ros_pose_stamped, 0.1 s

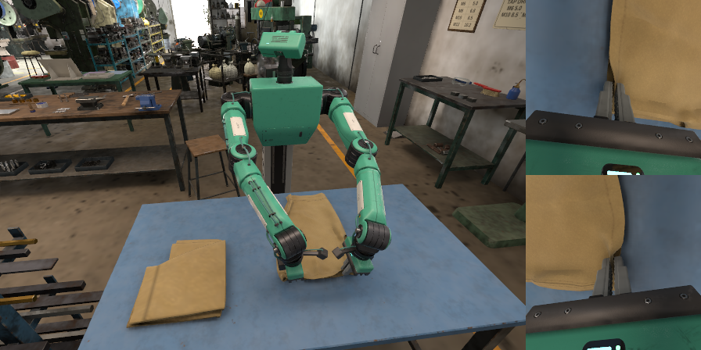R 768 -83 822, -21 15 -97, 98 1 -22, 5. L 773 93 822, -20 -15 -97, -98 0 21, 5. Base. Camera 1305 -236 1564, -84 8 -54, 11 99 -1
right_pose: {position: {x: 0.7682, y: -0.0827, z: 0.8216}, orientation: {x: -0.704, y: -0.698, z: 0.023, w: 0.130}}
right_gripper: {position: 0.0048}
left_pose: {position: {x: 0.7731, y: 0.0930, z: 0.8221}, orientation: {x: 0.708, y: -0.695, z: -0.020, w: 0.126}}
left_gripper: {position: 0.0049}
base: {forward: 0.0000, left: 0.0000, turn_left: 0.000}

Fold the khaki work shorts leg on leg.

right_pose: {position: {x: 0.7646, y: -0.0835, z: 0.8388}, orientation: {x: -0.704, y: -0.698, z: 0.022, w: 0.127}}
right_gripper: {position: 0.0067}
left_pose: {position: {x: 0.7701, y: 0.0935, z: 0.8393}, orientation: {x: 0.708, y: -0.695, z: -0.016, w: 0.125}}
left_gripper: {position: 0.0068}
base: {forward: 0.0001, left: 0.0001, turn_left: 0.000}
